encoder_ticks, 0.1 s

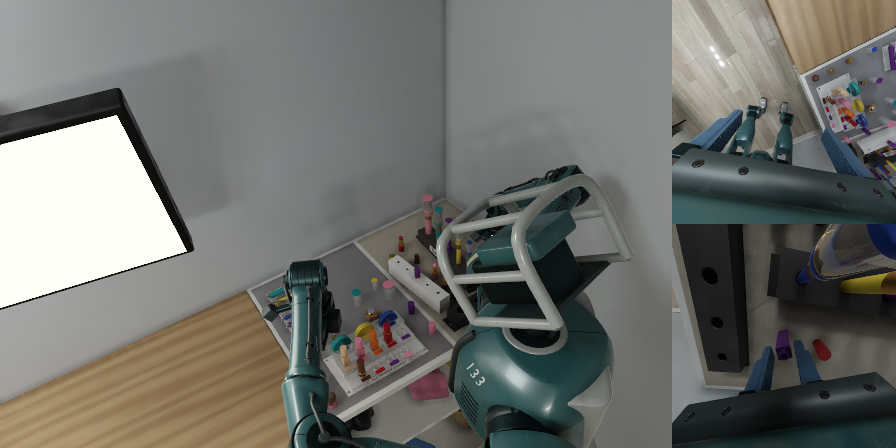R joints 75 123 -120 84 106 -49 -104, 40 -680 67, 0 0 -100, 84 -55 0, 29. L joints 109 7 -85 84 108 -99 80, 415 -38 385, 0 0 -100, 0 -100 0, 110. Torso joints 461. Base. Camera 156 614 1253, 22 -75 -62, -98 -18 -13
2901,3450,683,3006,3258,1486,861,29,3289,2131,1086,3008,3280,918,2953,110,461,0,0,2048

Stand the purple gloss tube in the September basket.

2914,3439,657,2995,3261,1501,859,25,3289,2131,1086,3009,3280,919,2953,110,461,0,0,2048
